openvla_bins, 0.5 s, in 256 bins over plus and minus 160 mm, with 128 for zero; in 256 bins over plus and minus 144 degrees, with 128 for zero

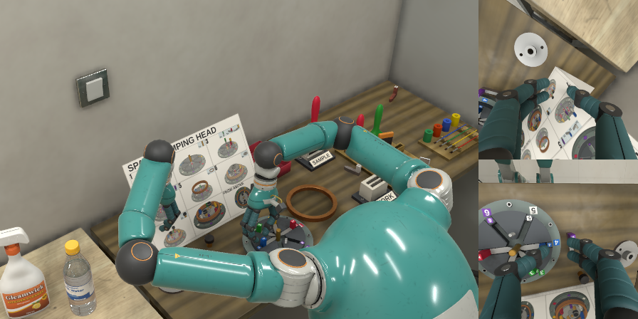R 54 199 1801, -8 90 43, -76 23 -61, 26, tips 0 -22 145, 12 21 146, -12 21 147. L -213 158 1738, -11 72 68, -92 -34 21, 26, tips 0 22 145, 12 -21 147, -12 -22 146. Base. Camera 2172, 2 -78 -63

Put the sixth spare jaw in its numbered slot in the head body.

114 142 115 127 150 147 53 128 128 128 128 128 128 128 128 128 128 128 128 128 128 128 53 128 128 128 128 128 128 128 128 128 128 128 128
